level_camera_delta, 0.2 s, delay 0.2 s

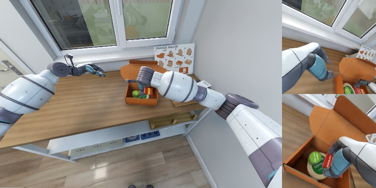R 12 526 515, 1 100 1, 7 -1 100, 62, tips 21 18 153, 30 100 155, 6 101 155. L -279 416 582, 85 52 8, 20 -19 -96, 18, tips 21 -31 153, 23 -85 155, 8 -54 93. Base. Head 0 48. Camera 622, 0 74 67, 100 0 0

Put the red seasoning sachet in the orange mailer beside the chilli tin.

R504558503500500500485t501507499i500493500m500498500 L501500500500500500499t500500500i499500500m500500500 B500500500
